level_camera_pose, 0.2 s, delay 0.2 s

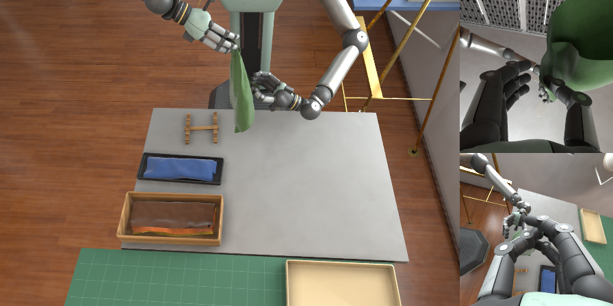R -19 663 811, 82 56 -12, 8 -32 -95, 0, tips 0 0 143, 23 -8 143, 0 12 151, -23 -5 143. L 54 884 861, -89 -40 21, -22 0 -97, 19, tips 0 20 145, 23 -17 147, 0 -16 147, -23 -18 146. Base. Camera 1870, -3 84 54, 100 4 0
R495666453582556488508468405000t500500500i500500500m500500500r500500500 L514721465411460521478500403019t500500500i500500500m500500500r500500500 B500500500

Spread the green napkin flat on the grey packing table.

Rt500511494m500479491 L514721465411460521478500403006t500494500i500508500m500508500r500506500
